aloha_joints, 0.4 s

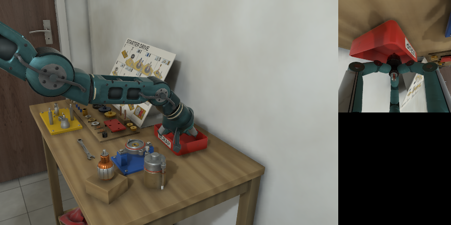R joints 5 43 37 2 -37 -103, 732 43 68, 47 61 -64, -49 78 38, 15, tips 0 -18 136, 13 8 136, -13 7 136. Torso joints 715. Base. Camera 187 -659 494, 54 75 -39, 81 -58 2
[0.083, 0.752, 0.639, 0.029, -0.648, -1.794, 0.10, 0.000, -0.018, 0.136, 0.013, 0.008, 0.136, -0.013, 0.007, 0.136, 0.715, 0.000, 0.000, 0.000]

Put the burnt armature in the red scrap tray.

[0.081, 0.747, 0.648, 0.027, -0.652, -1.791, 0.13, 0.000, -0.019, 0.136, 0.015, 0.009, 0.136, -0.014, 0.008, 0.136, 0.716, 0.000, 0.000, 0.000]
